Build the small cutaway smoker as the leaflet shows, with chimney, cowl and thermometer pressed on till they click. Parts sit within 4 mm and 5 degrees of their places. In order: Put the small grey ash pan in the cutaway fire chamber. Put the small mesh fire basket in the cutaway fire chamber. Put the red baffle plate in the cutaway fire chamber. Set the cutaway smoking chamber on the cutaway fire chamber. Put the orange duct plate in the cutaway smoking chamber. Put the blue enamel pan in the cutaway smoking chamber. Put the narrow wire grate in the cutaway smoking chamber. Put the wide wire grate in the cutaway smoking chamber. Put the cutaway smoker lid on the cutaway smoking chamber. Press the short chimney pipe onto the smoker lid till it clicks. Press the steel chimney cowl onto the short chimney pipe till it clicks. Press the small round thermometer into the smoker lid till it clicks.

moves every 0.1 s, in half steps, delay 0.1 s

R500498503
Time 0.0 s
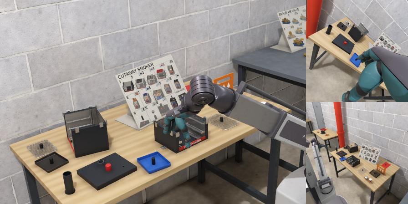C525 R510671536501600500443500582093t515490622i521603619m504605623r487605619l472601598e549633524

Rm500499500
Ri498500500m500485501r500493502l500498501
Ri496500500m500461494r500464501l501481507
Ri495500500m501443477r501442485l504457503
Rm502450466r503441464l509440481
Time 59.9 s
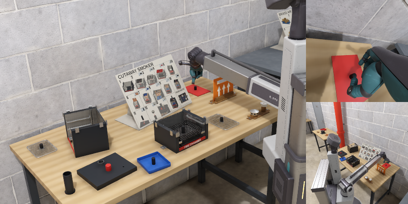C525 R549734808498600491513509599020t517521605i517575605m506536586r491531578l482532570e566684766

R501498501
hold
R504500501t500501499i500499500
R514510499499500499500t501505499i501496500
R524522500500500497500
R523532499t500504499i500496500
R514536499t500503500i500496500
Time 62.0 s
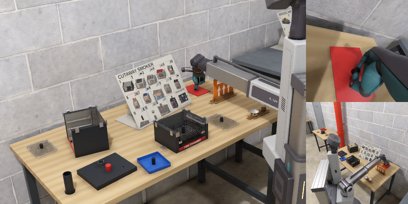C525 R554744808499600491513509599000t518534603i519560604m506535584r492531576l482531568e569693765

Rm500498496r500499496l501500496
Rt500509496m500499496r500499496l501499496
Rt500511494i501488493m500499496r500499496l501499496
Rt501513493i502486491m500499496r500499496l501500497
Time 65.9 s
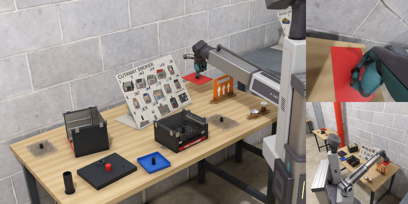C525 R556720802500600491509509599000t518535605i519559604m507533570r492529564l483528564e572674761

R514390456499488501500
R511390453499486499500
R509394449499484499500
R506404435497480500500
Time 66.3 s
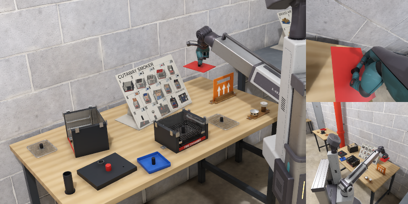C525 R558698793501600490499510600000t518535605i519559604m507533570r492529564l483528564e577655752

R501416422499478501500
R493432407500472500500
R486452397499468499500
R478472391497466500500
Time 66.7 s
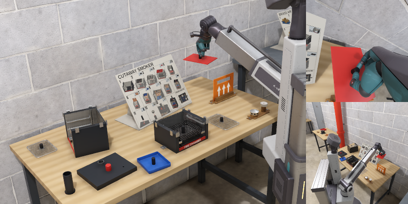C525 R557683775503600491481510598000t518535605i519559604m507533570r492529564l483528564e580641739

R471486389497466500500
R465496390497464500500
R464502391497464500500
R461506391499464501500
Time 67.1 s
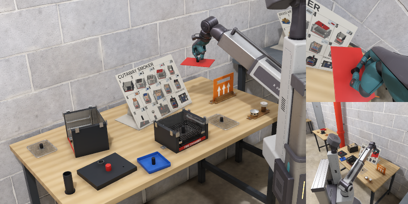C525 R551680752506599491458511590000t518535605i519559604m507533570r492529564l483528564e580638721

R460508393499464501500
R460516393497466500500
R460522396497466500500
R460530396497466500500
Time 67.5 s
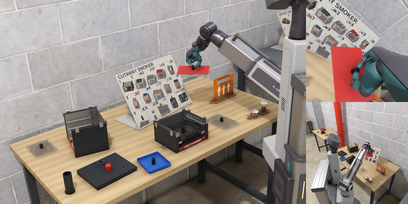C525 R543683730508599492437511577000t518535605i519559604m507533570r492529564l483528564e578641704

R463534398497466500500
R464536397497468500500
R466538398499468501500
R469540398499468501500
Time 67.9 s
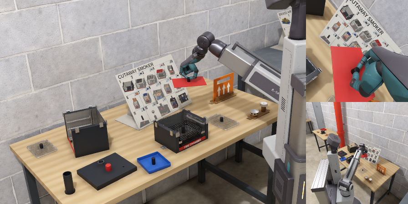C525 R535691708510599494421512560000t518535605i519559604m507533570r492529564l483528564e575648689

R470542399497468500500
R471540398497470500500
R473540396497470500500
R477540395497470500500
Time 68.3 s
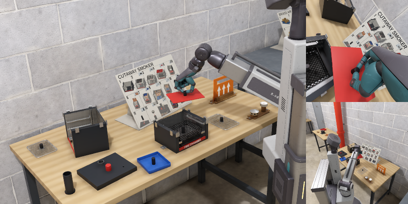C525 R528700686511599496409512541000t518535605i519559604m507533570r492529564l483528564e572656675

R480540398499470501500
R483536406499472501500
R486530417497476500500
R490522437499482499500
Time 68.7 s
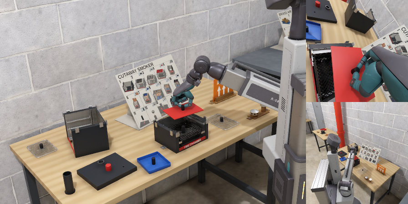C525 R524708665512599498403512521000t518535605i519559604m507533570r492529564l483528564e569663661

R494516454497486500500
R498506476499492501500
hold
hold
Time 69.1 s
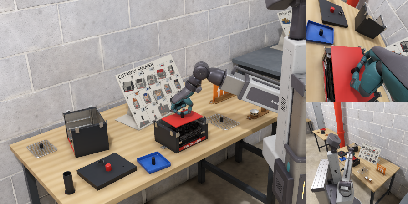C525 R523712657513599499402513513000t518535605i519559604m507533570r492529564l483528564e568667654

hold
hold
hold
R502494504
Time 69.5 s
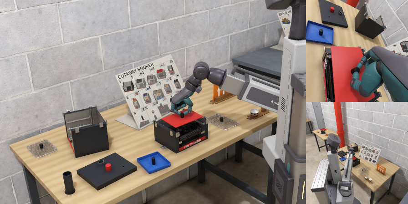C525 R523712657513599499402513513000t518535605i519559604m507533570r492529564l483528564e568667654

hold
hold
hold
R503502506500498500500
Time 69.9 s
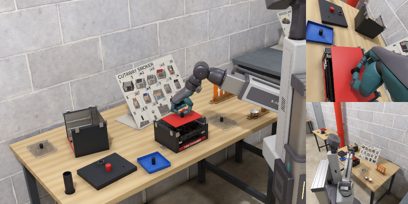C525 R523712657513599499402513513000t518535605i519559604m507533570r492529564l483528564e568667654

R506510511500494500500
R508514512500494500500
R506514511499494501500
R505508507
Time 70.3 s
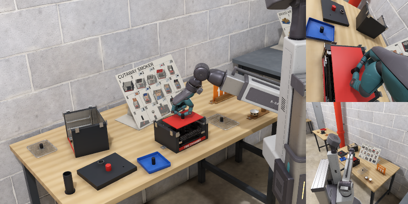C525 R524715659513599499401513510000t518535605i519559604m507533570r492529564l483528564e569669656

R503502503500498500500
R501498501
hold
hold
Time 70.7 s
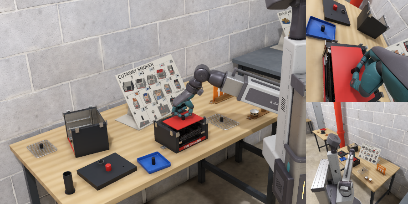C525 R524716659513599499401513508000t518535605i519559604m507533570r492529564l483528564e569670657

hold
R503498503
R503504503
R500514503504500504500
R500520503509500508500
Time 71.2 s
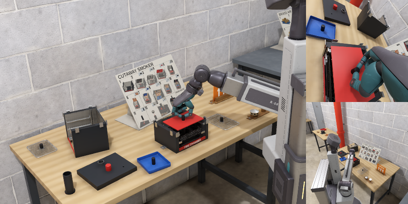C525 R524717659513599499401513508000t518535605i519559604m507533570r492529564l483528564e569671657

R504520498
R506514497
R503510500496500496500
R499508504490500493500
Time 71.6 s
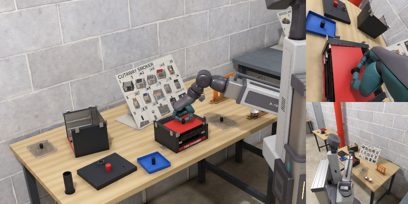C525 R524722659509600504401509509000t518535605i519559604m507533570r492529564l483528564e572676655

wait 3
R503502503t502513492i503487492r500500499l500501500
Rt499500500i500500501r500500501l501500500
Rt500499500i500501500r499500500l501500500
Rt500499500r499500500l501500500
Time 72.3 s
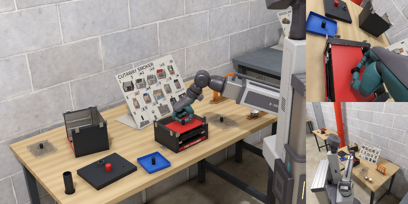C525 R524723659512599499401512508000t518535605i519560605m507533570r492529564l482529563e570676657

Rt500499500r500500499
Rt500499500i500501500
R501500501t500495500i499504501m500500501r500500501l501500501
Rt500491500i499509500m500502505r499500503l501501502
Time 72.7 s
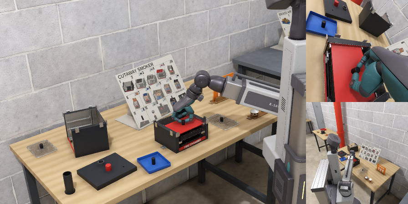C525 R524723659512599499401512508000t518533605i518562605m507533570r493529564l482528563e570676657

Rt500492499i499508500m500501511r499501510l500503505
Rt499497499i499504500m500502511l500503505
Rm499502508l501502503
Rt500501500i500499500m500501503r500501503l501501502
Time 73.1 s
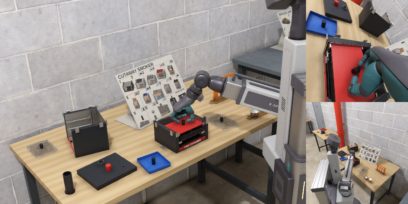C525 R524723659512599499401512508012t517525604i517570605m507534581r492530573l481531568e570676657

R501488501m500501503r500501503l501501502
R503470503m500501503
R503456503r499501503l501501501
R501448501m500501502
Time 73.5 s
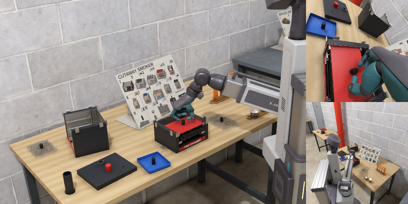C525 R524719659512599499401512508012t517526604i517569605m507536585r492531576l481532571e570674657

R501456501
hold
R502494504
hold
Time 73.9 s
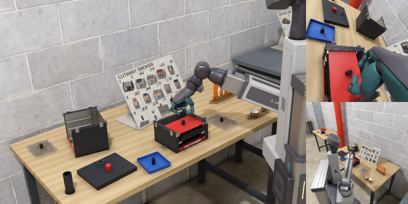C525 R524713659512599499401512508012t518526604i517569605m507536586r491532578l481532571e569667657

hold
Rt500500501i500501502m499500501
Rt501494507i499509509m499505507r500501503l501501501
Rt500482515i501521514m498521527r498511526l499504512
Rt500472516i501528511m498550535r496533541l494523530
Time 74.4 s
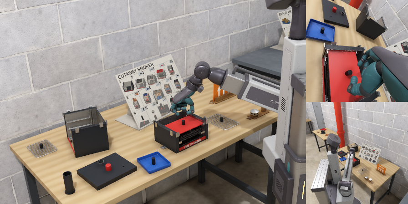C525 R524713659512599499401512508020t518522609i517575612m506539592r491532581l482532572e569667657

Rt497472510i504521505m499559526r495560536l491553530
Rt500482503m500539511r497554517l492559515
Rt500491500i503505499m500523500r501537501
Rt498497499i501503499r501519496l499520494
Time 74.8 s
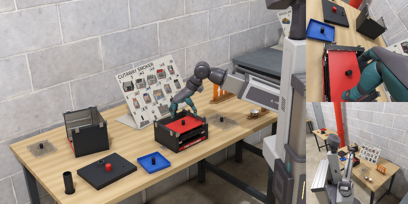C525 R524713659512599499401512508092t517492623i520601620m504597625r486592623l472588604e569667657

Rl500509496
R499494507500502500500t498503499i500496501m500498499r500500499l500496502
R494488519500506500500t500507500i500492502m500493500r500494500l500491504
R487478535500514500500t500509500i500491503m500490500r500490500
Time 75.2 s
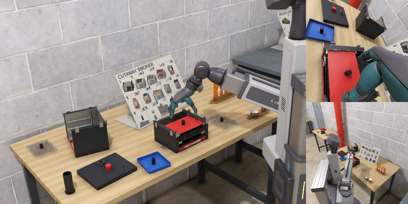C525 R524712660512599499401512509093t515492622i521600620m504602623r487602620l472596601e569667657

R481466553500522500500t500510500m500490500r500490500l501493503
R476456568500528503500t500511500i500494501m500489500r500489500l501493502
R476452576500530503500t500511500i500493501m500489500r500489500l501493502
R478452580500532503500t500510500i500491501m500489500r500490500l500498501
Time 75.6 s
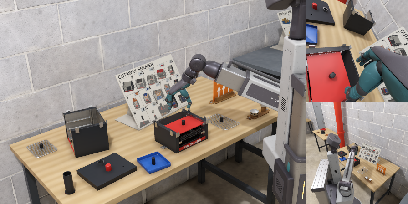C525 R519705671511599497404512525070t515505622i521591622m504589623r487589620l472586605e565662663

R479452579501532501500t500508500i500491501m500495500r500497500
R485460567503526503500i500494500m500496500r500497500l500499500
R490468553501520501500t500499500l500497501
R496480534501512501500t500499500i500498500
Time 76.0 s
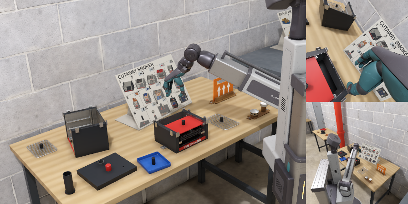C525 R515696686509599496411510544052t515514622i521581623m504581623r487582620l472584606e559653672

R499490516501506501500t500498500i500499500
Rt500508499i500495500m500497499
Rt500501500i501500500m500500499
Rt500503500i500499500m500499500
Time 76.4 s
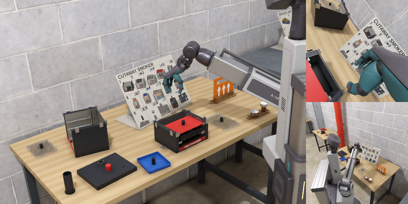C525 R514694689509600496413510548047t515516622i521578623m504579623r487581620l472582606e558651674

Rt500498500i500502500m500502500 B500502503
B499509512
Rm500501500 B497518526
B494528541
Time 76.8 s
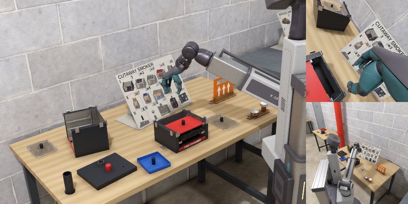C525 R511694685508600496412509546050t515515622i521579623m504580623r487581620l472582606e556651672

B492536553
B491543563
B490549571
B489552576
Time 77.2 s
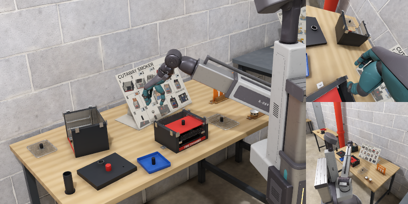C525 R488695653509600497405510531050t515515622i521580623m504580623r487581620l472582606e537651650

B488554578
B488552576
B488550573
B489546568
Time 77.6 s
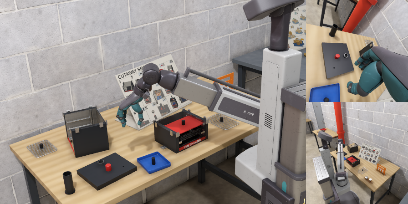C525 R465695604510600500401510510050t515515622i521580623m504580623r487581620l472582606e514651613

B492540558
B494532546
B496523534
B497513520
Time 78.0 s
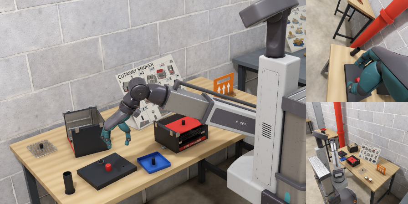C525 R456695567510600501401510494050t515515622i521580623m504580623r487581620l472582606e502651580

hold
hold
hold
hold
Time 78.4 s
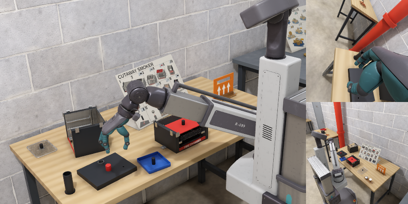C525 R456694562509600501401509492050t515515622i521580623m504580623r487581620l472582606e501651574

hold
hold
hold
R491498513500506500500
R479498526499512501500
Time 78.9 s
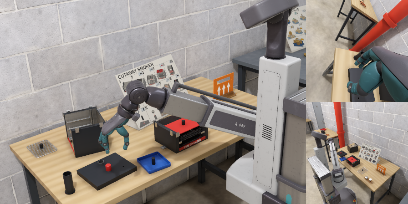C525 R455694562509600501401510492050t515515622i521580623m504580623r487581620l472582606e500651574

R464500543499522501500
R453500557500528503500
R446498567500534503500
R447498573500536503500
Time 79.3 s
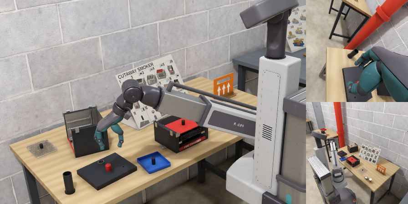C525 R449695569509600500401509506050t515515622i521580623m504580623r487581620l472582606e495651577

R448498574500536503500
R450498579502536504500
R451498580502536504500
R455500581502536504500
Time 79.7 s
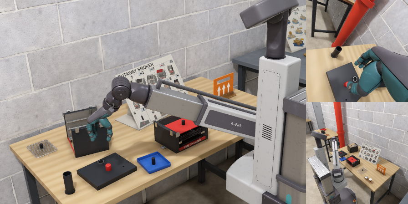C525 R438694584507600498405507531050t515515622i521580623m504580623r487581620l472582606e485651584

R460500580503536503500
R463500582503536503500
R465502582502536504500
R467504584502536504500
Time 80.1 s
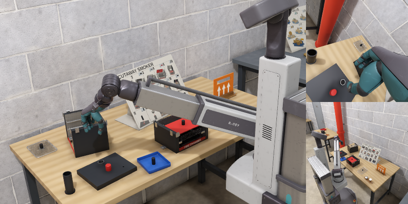C525 R429695601504600498416505555050t515515622i521580623m504580623r487581620l472582606e476651592

R470508583501536501500
R473510583501536501500
R477512585503536503500
R478512583503536503500
